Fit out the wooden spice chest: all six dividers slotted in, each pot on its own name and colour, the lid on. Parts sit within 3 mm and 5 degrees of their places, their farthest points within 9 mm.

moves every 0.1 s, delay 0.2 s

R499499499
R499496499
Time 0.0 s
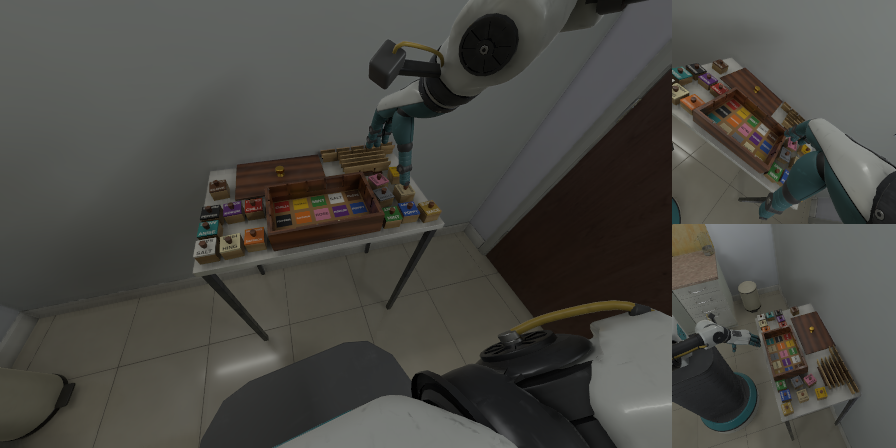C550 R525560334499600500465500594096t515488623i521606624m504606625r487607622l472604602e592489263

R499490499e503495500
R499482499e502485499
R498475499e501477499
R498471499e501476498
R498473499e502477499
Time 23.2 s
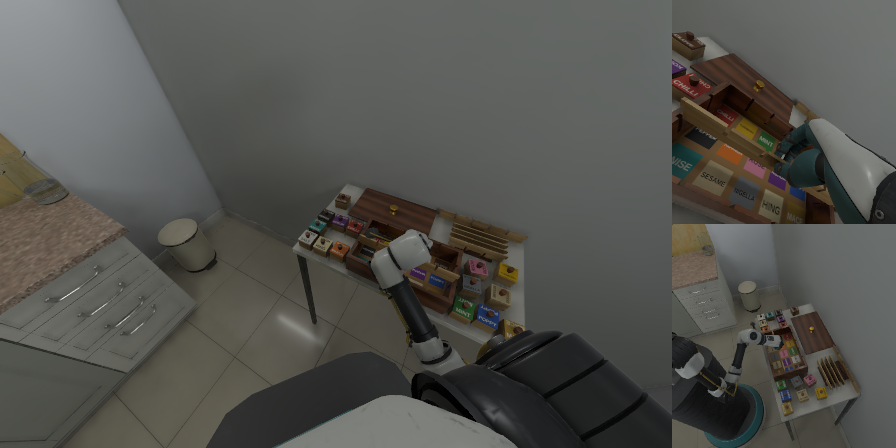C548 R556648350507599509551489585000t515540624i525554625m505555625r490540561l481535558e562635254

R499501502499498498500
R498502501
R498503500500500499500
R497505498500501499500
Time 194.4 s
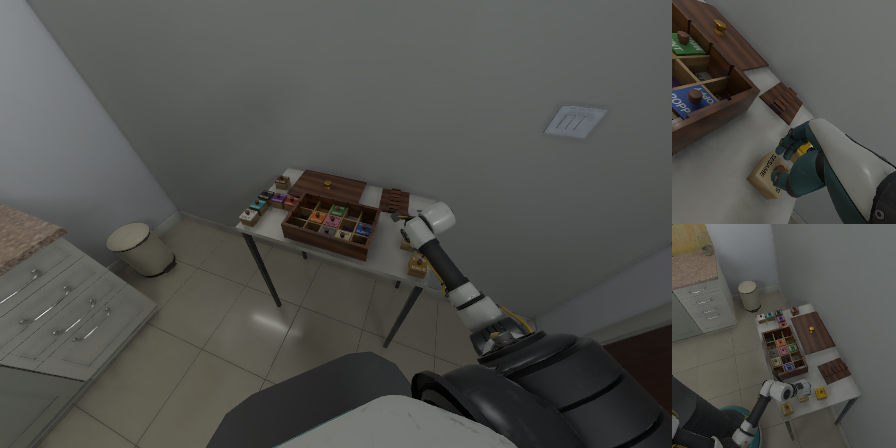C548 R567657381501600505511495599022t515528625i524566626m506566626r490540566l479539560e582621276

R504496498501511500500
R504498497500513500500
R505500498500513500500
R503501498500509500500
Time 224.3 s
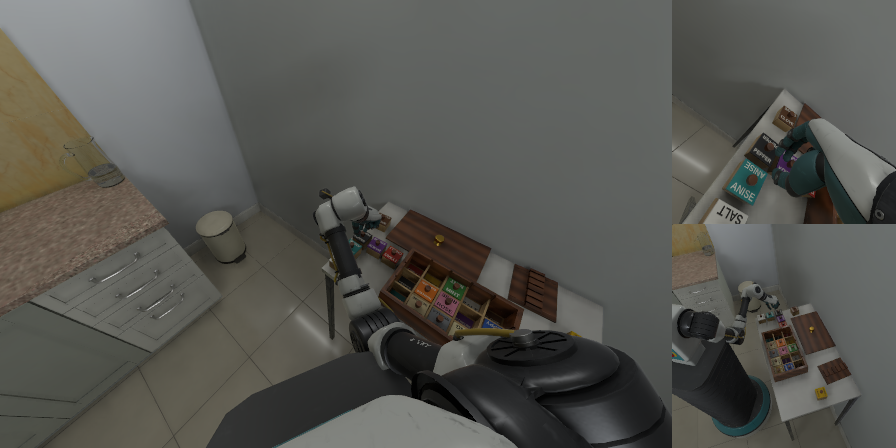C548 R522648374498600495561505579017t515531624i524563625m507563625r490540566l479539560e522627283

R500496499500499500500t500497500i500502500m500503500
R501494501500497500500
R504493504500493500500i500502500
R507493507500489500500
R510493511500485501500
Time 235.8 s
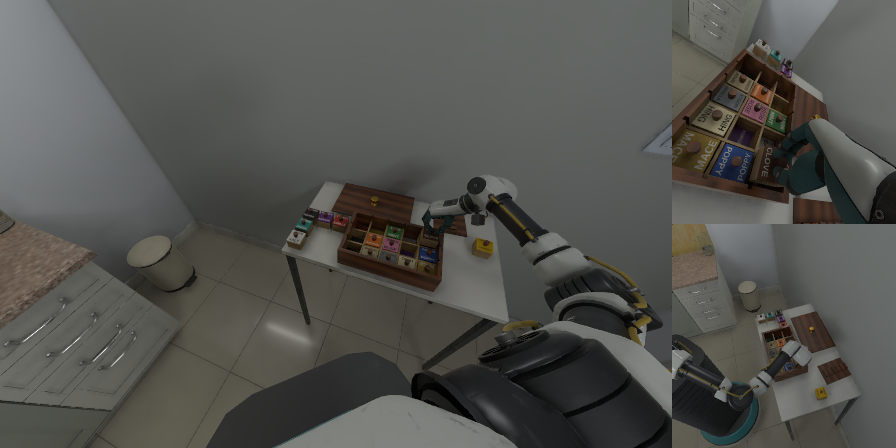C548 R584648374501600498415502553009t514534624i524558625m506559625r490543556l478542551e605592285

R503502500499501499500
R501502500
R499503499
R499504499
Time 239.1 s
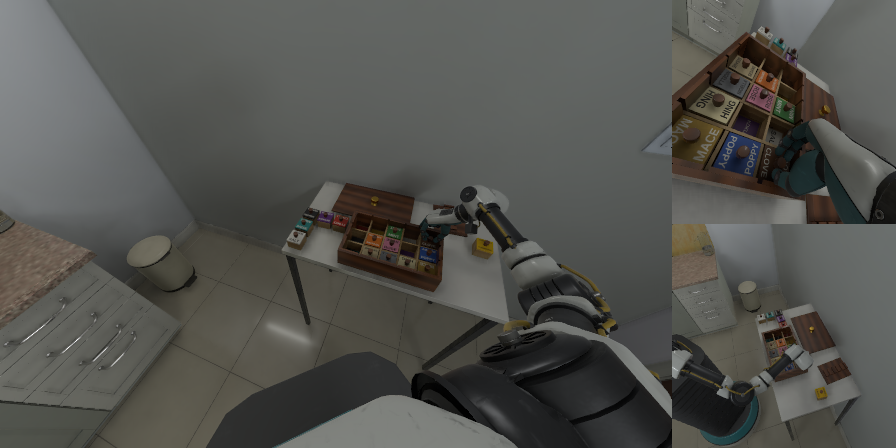C548 R585657375502600496416504555021t515529624i525565626m506564625r490541560l478540554e600599287

R468475517501510501500t500501500r500501503l501499504
R455479523501514501500t499503500r500500502
R448485525501515501500t499504500r500500502
R446491525502516501500
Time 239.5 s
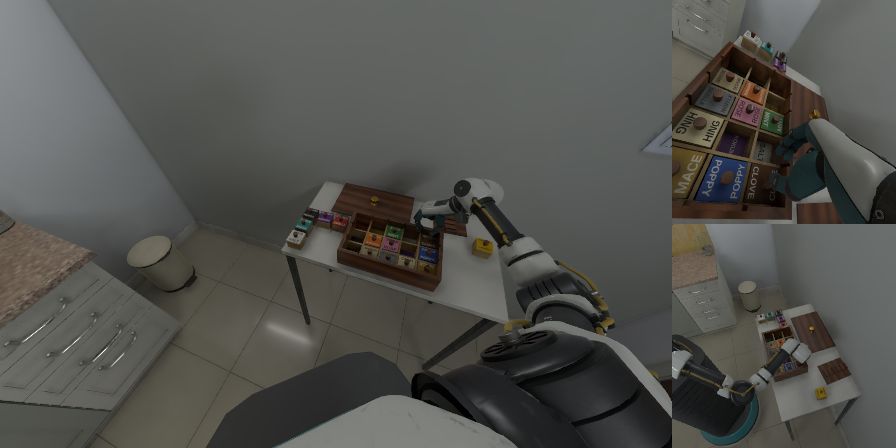C548 R575649381501600496423503564024t515526624i524565626m506565625r490541564l479539559e596601289

R447495524502516501500t500501500
R447497523502516500500
R446498521502516500500
R445499520502516500500
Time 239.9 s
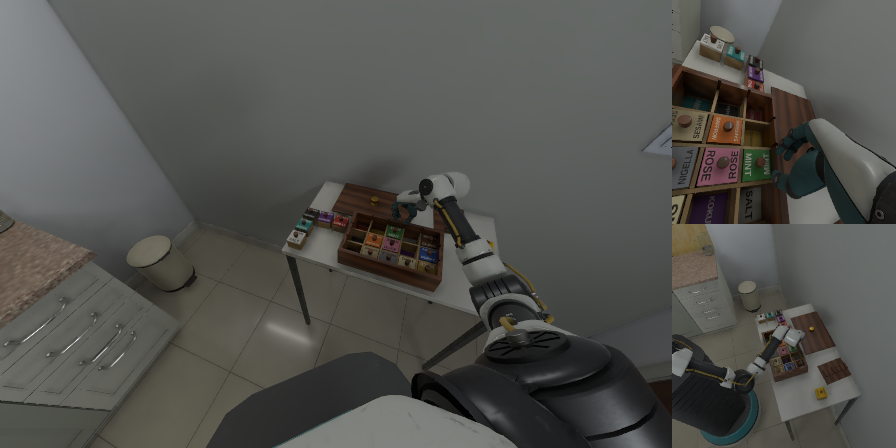C548 R555647391499600498439501579022t515528624i524565626m506565625r490540566l479539559e578612295

R445499518502516500500
R445499517502516500500
R444499516502516500500
R445500515502516499500
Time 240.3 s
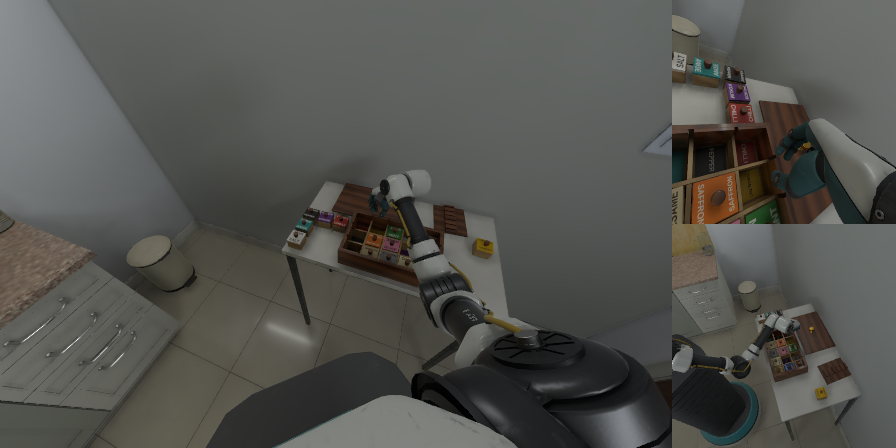C548 R533648398498600500457499590022t515528624i524565626m506565625r490540566l479539559e553618300

R444501514502516499500
R443503513502516499500
R444505511502516499500
R446509510502515500500
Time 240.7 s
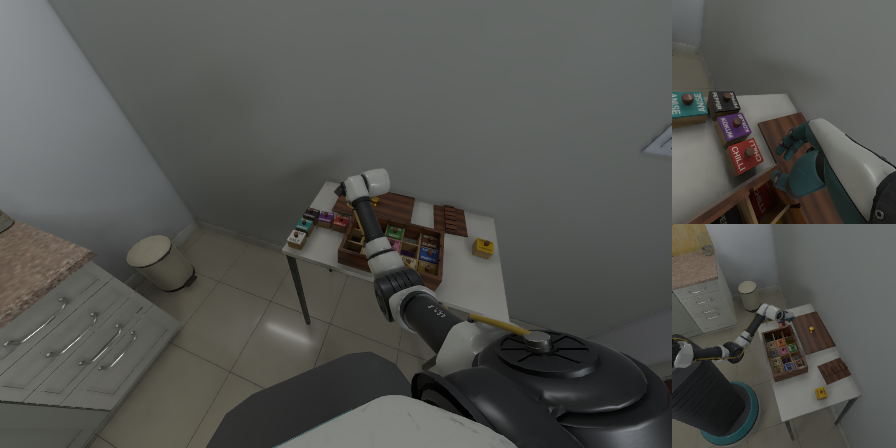C548 R512649405499600502478497597022t515528624i524565626m506565625r490540566l479539559e530616303

R451513508502513500500
R463514505502510499500
R477513502502506499500
R489510500
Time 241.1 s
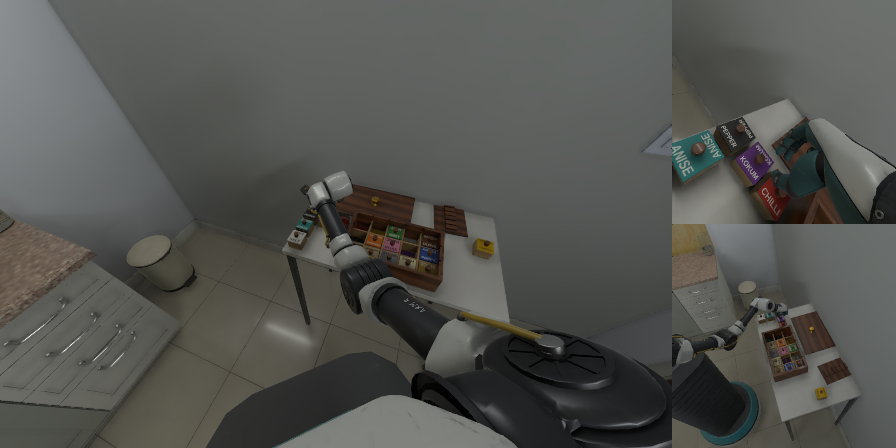C548 R494654408500600504495496600022t515528624i524565626m506565625r490540566l479539559e515609304

R497506499
hold
R499499499500501500500
hold
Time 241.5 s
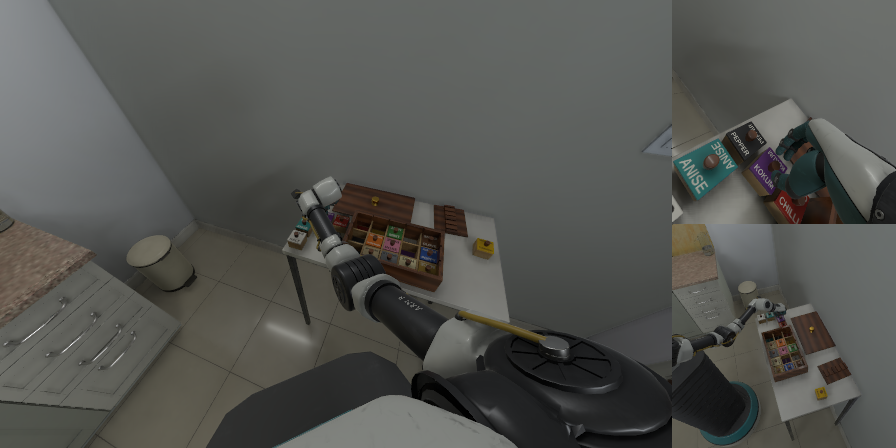C548 R491657409500600505498495600022t515528624i524565626m506565625r490540566l479539559e513608305

hold
hold
R500503498
R500508497
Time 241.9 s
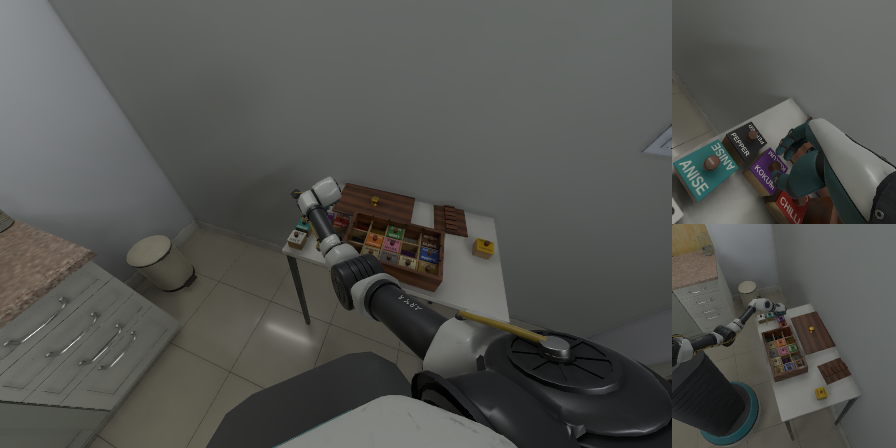C548 R491657409500600505499495600022t515528624i524565626m506565625r490540566l479539559e513607305

R500510497
R500508498
R500504499
hold
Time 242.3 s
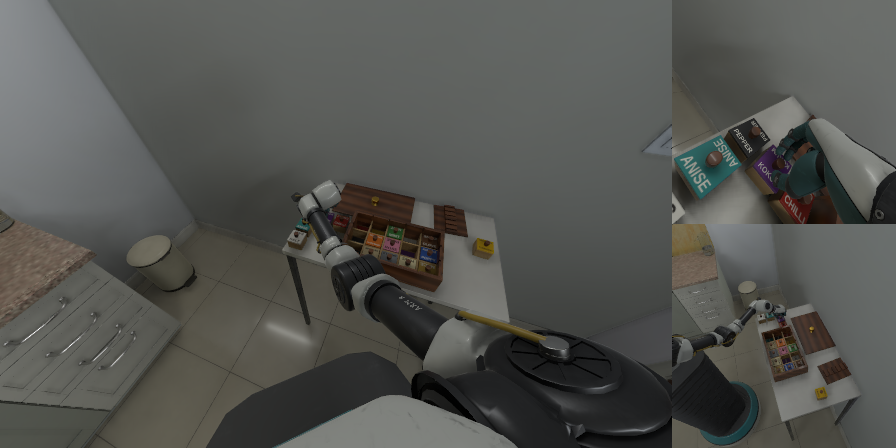C548 R491661408500600505498495600022t515528624i524565626m506565625r490540566l479539559e513608305

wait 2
R499499499t500504500i500494500m500495500
R499500499
Rt500504500i500494499
Rt500504500i500493499m500495500
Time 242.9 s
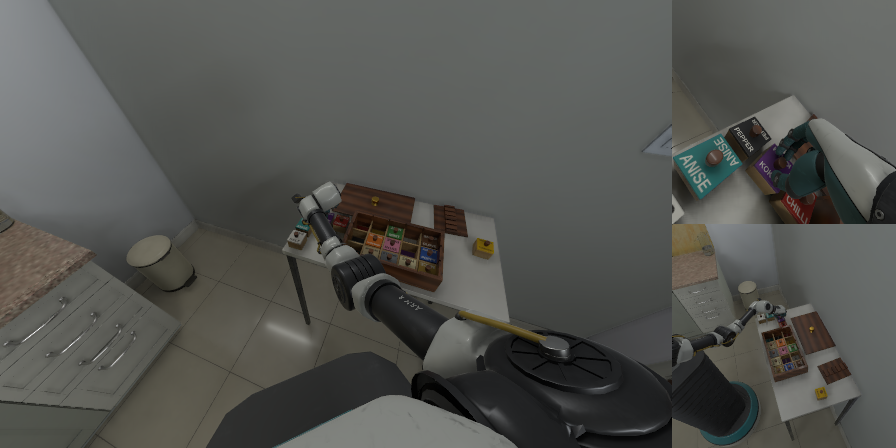C548 R491662409500600505499495600018t515530624i524562626m506563625r490540566l479539559e513607305

Rt500504500i500494500m500495500
Rt501500500i499500500m501500500
Rt501505498i499500499m500499499
Rt501510497i499498498m500497498r500500497l500501498
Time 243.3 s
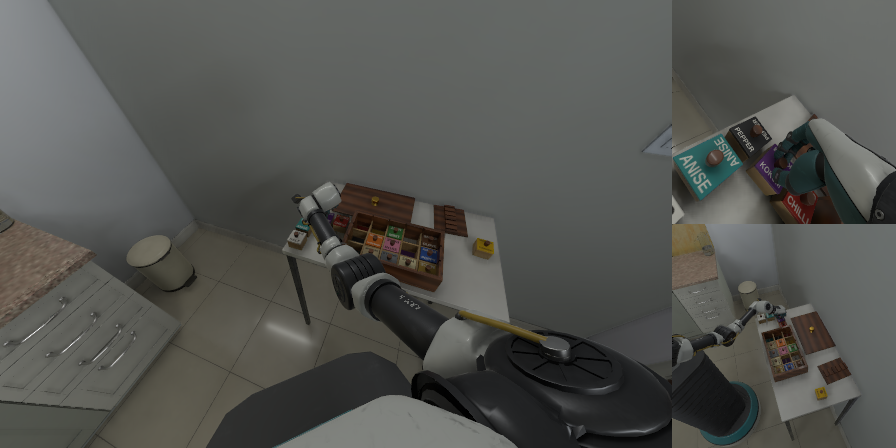C548 R491662409500600505499495600011t515532625i524556626m506558626r490540566l479539559e513607305

Rt501512496i499495498m499495497l501500497
Rr500500497l501500497
Ri499494498m500495498r500500497l501501497
R500496498t500510497r500500497l501500497
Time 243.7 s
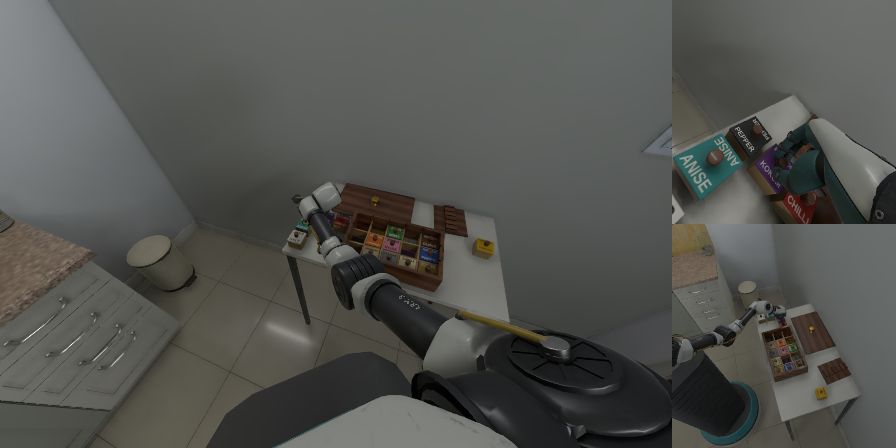C548 R491662409500600505499495600009t516534624i523558625m506559625r490540563l479539557e513607305

R500494498r500500497l500500498
R499490498r500500497l500500498
R499485499
R500474499
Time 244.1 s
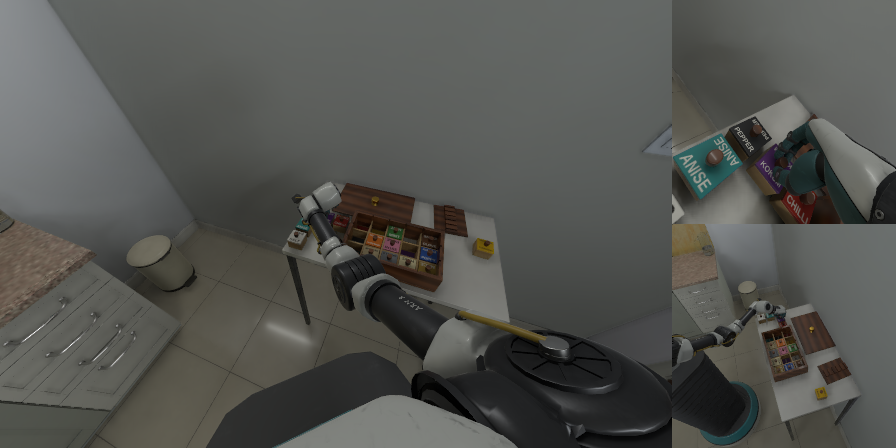C548 R491661408500600505499495600009t515534624i523557625m506559625r490540560l479539554e513608305

R501459498m500494497r499501498l500501498
R507449494
R516445488
R530454481500500500500r500501499l500501499
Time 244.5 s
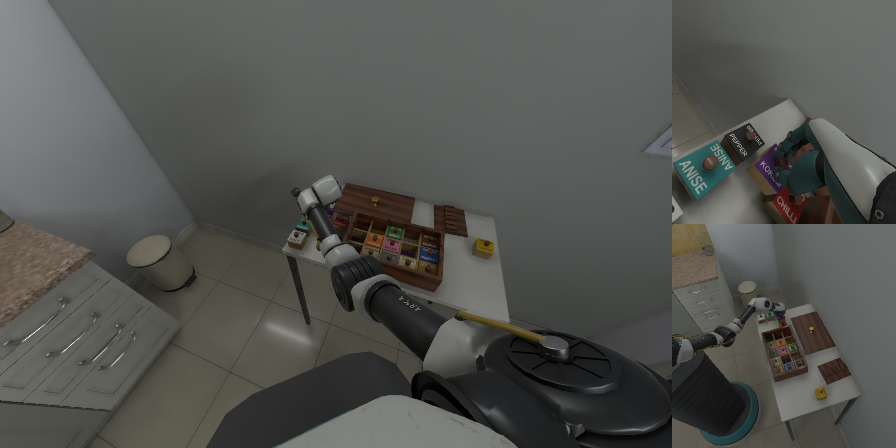C548 R491650408500600505499495600009t515534624i523557625m507559625r490541557l479540552e513608304

R542470474500501500500
R552485469
R555494467500501500500i499495499r500502499l500501500
R556497466501501500500
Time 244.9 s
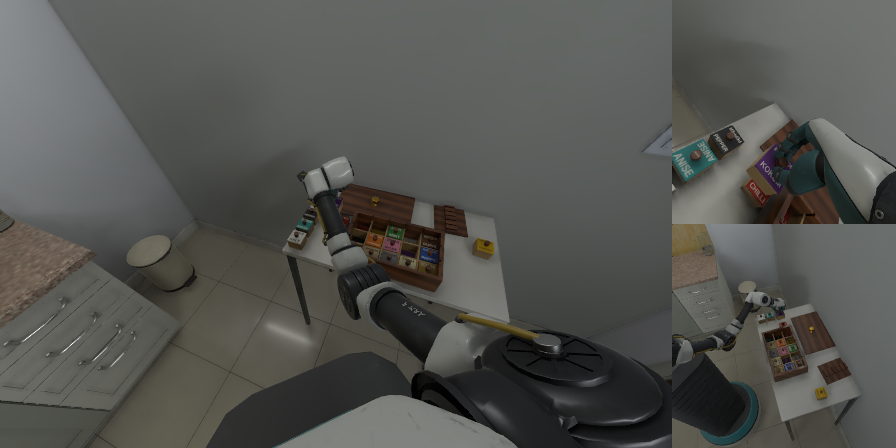C548 R504635401500600506499494600009t515534624i523557625m507559625r490542556l478541551e521616299

R555499466
R555500467500501499500
R554500468500501499500
R554501467
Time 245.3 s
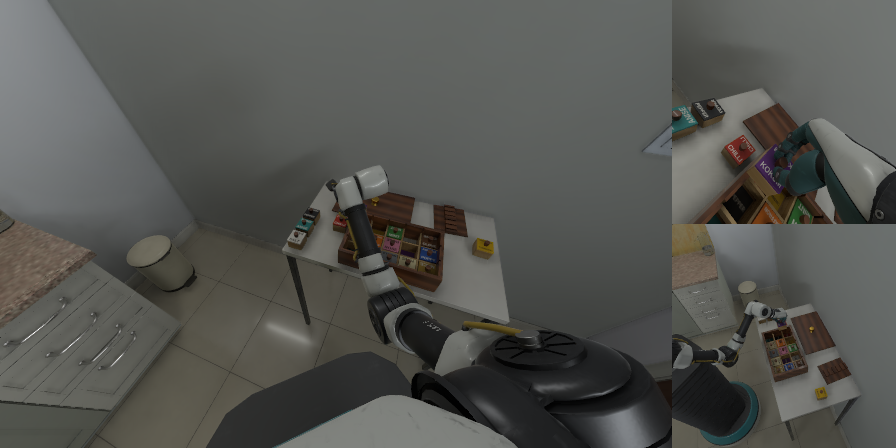C548 R525635389500600507500493600009t515534624i523557626m507559625r490543556l478542551e541626290

R554502467500501500500
R552505468501501500500
R549508470
R543512472500501500500
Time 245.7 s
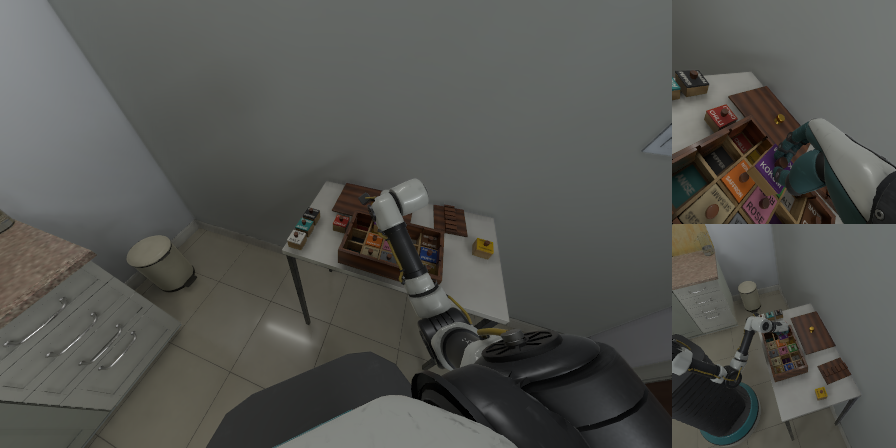C548 R546636377500600508502492600009t515534624i523557626m507559625r490543556l478542551e572625279

R535517477
R526520483
R515518491
R506512496
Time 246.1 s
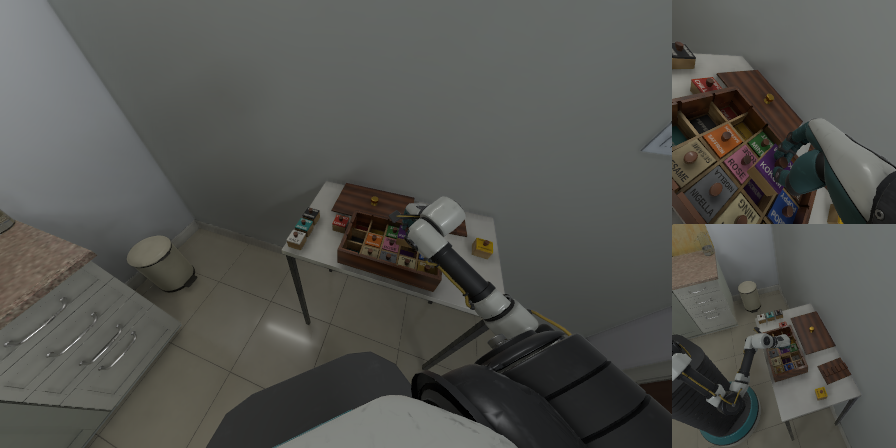C548 R562642367500600508503492600009t515534624i523557626m507559625r490543556l478542551e600609267

R500507500
R499504500
hold
hold
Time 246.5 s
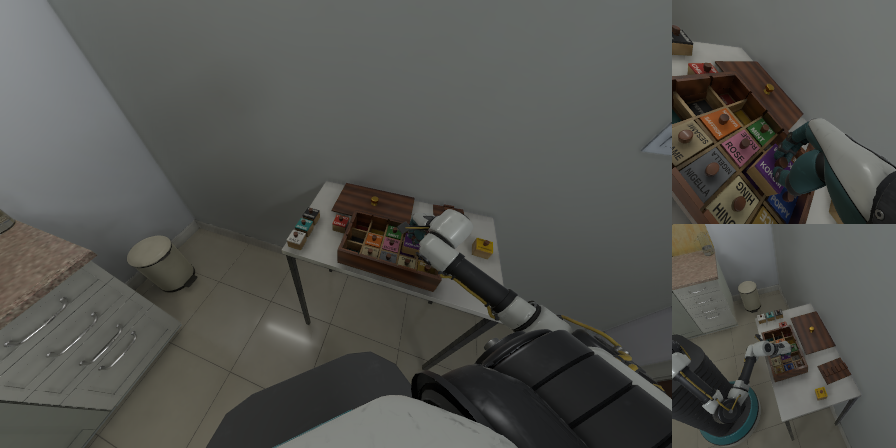C548 R565647365500600508503492600009t515534624i523557626m507559625r490543556l478542551e602608265

hold
hold
hold
R498499501
hold
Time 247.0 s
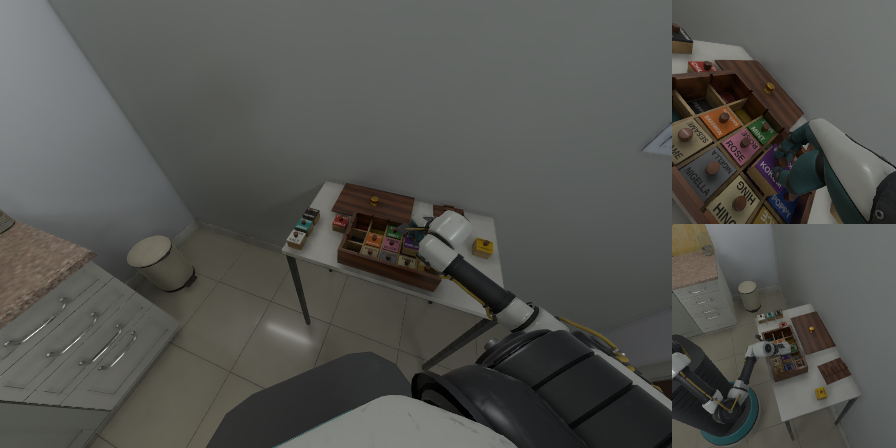C548 R565647365500600508503492600009t515534624i523557626m507559625r490543556l478542551e602608265

hold
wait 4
R499500501500500501500
R499502501500500502500
R499504501499500503500
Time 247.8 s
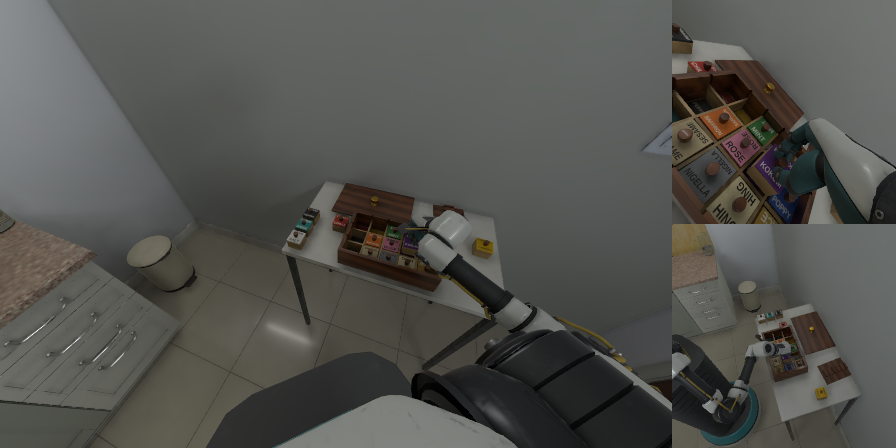C548 R565648365500600508503492600009t515534624i523557626m507559625r490543556l478542551e601609265

R499504501
R499504501499500501500
R499504500
R499505500
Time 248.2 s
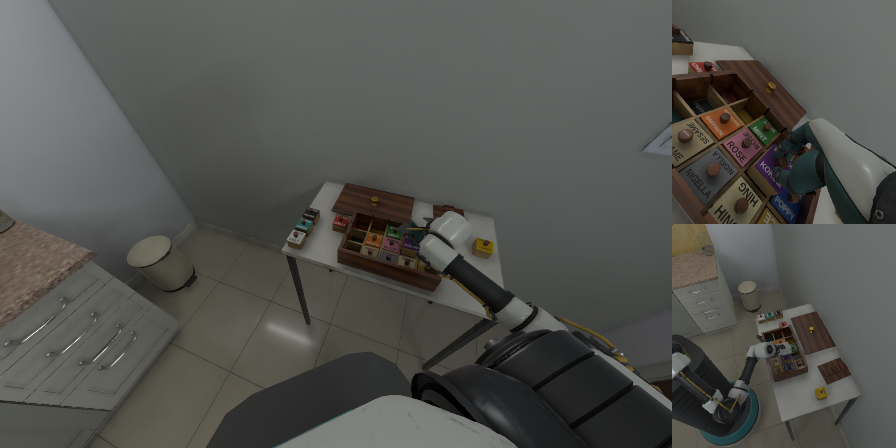C548 R565650366497600507503493600009t515534624i523557626m507559625r490543556l478542551e601609265

R499505500
R499505500
R498504500
R498505500
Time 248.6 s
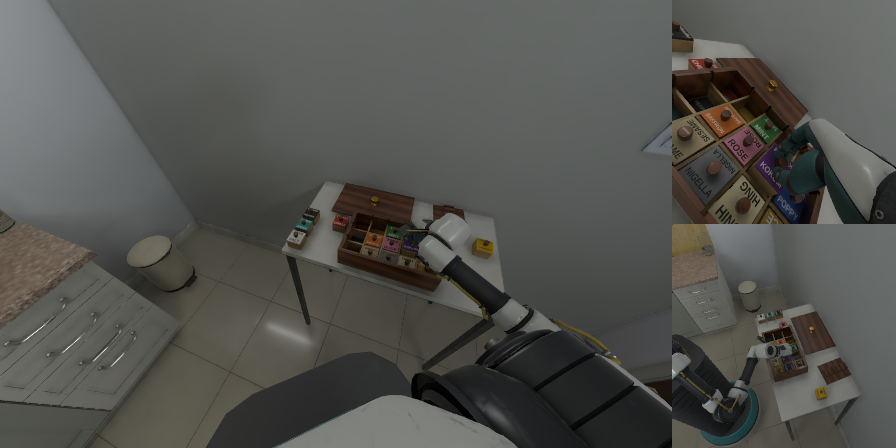C548 R565652366497600507503493600009t515534624i523557626m507559625r490543556l478542551e599611264

R498505500
R499505499t501509498i499495498m499495498
R499505499
R499505499
